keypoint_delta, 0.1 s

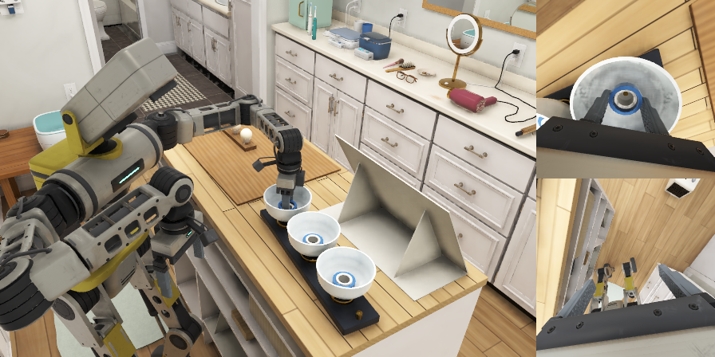R -172 670 674, 0 100 0, -40 0 -91, 110. L 56 788 1060, 0 100 0, 20 0 98, 52. Base. Camera 881, 0 55 83, 100 0 0

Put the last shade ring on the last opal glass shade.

L500505500498500489502500511 B500500500
